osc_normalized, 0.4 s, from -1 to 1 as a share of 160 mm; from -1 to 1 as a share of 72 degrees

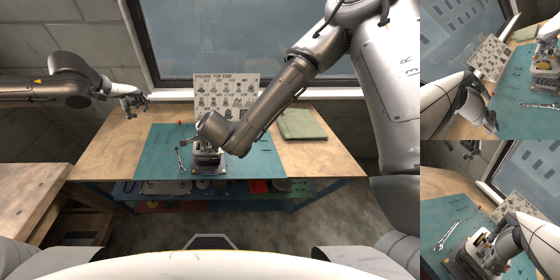R 495 32 210, 3 1 -100, 97 23 3, 4, tips 17 35 122, 19 64 123, 7 47 72, -11 45 63. L 580 286 297, 0 0 -100, -81 58 0, 13, tips 16 -30 123, 18 -72 124, 7 -47 80, -11 -44 71. Base. Head 0 50. Camera 132 1 669, 64 0 -77, 0 -100 0

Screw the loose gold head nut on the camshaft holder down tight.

[0.002, -0.001, 0.001, 0.000, -0.001, 0.090, 0.83, -0.004, -0.009, 0.000, 0.001, 0.014, 0.003, 0.000, 0.000, 0.031, 0.000, -0.007, 0.031, 0.001, 0.005, -0.002, 0.000, 0.000, 0.000, 0.75, 0.000, 0.000, 0.000, 0.000, 0.000, 0.000, 0.000, 0.000, 0.000, 0.000, 0.000, 0.000, 0.000, 0.000, 0.000, 0.000, 0.000]
